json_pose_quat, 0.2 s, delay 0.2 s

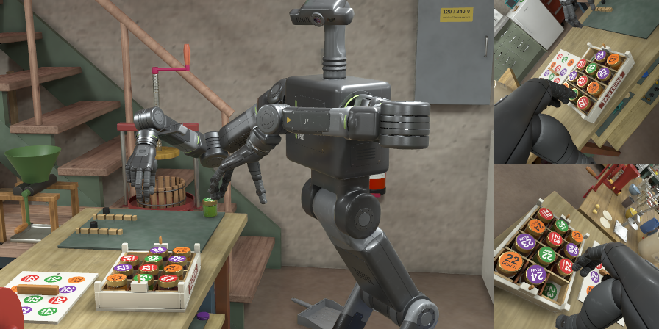R 458 -236 218, 1 0 -100, 55 83 1, 65, tips 15 6 125, 23 87 126, 6 87 125, -10 40 66, -21 39 60. L 347 148 291, 0 0 -100, -57 82 0, 96, tips 15 12 123, 21 -106 124, 4 -106 125, -13 -107 122, -28 -104 102. Base. Camera 1010 1564 740, -42 -88 -23, -90 44 -2
{"right": {"position": [0.458, -0.236, 0.218], "rotation": [0.002, 0.289, 0.957, 0.003], "gripper": 0.065, "thumb": [0.015, 0.006, 0.125], "index": [0.023, 0.087, 0.126], "middle": [0.006, 0.087, 0.125], "ring": [-0.010, 0.040, 0.066], "little": [-0.021, 0.039, 0.060]}, "left": {"position": [0.347, 0.148, 0.291], "rotation": [0.001, 0.299, -0.954, 0.000], "gripper": 0.096, "thumb": [0.015, 0.012, 0.123], "index": [0.021, -0.106, 0.124], "middle": [0.004, -0.106, 0.125], "ring": [-0.013, -0.107, 0.122], "little": [-0.028, -0.104, 0.102]}, "base": [0.000, 0.000, 0.000]}

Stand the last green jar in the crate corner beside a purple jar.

{"right": {"position": [0.413, -0.349, 0.218], "rotation": [-0.002, 0.493, 0.870, 0.002], "gripper": 0.066, "thumb": [0.015, 0.007, 0.125], "index": [0.023, 0.088, 0.126], "little": [-0.021, 0.039, 0.059]}, "left": {"position": [0.347, 0.148, 0.292], "rotation": [0.000, 0.299, -0.954, 0.000]}}
